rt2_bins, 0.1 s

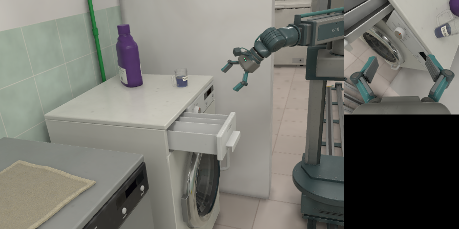R 468 -446 915, 10 -72 -69, -62 -58 52, 96. Base. Camera 1729 -109 1323, -83 -40 -38, -39 91 -10

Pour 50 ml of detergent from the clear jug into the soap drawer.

0 116 116 131 134 116 121 0 128 128 128
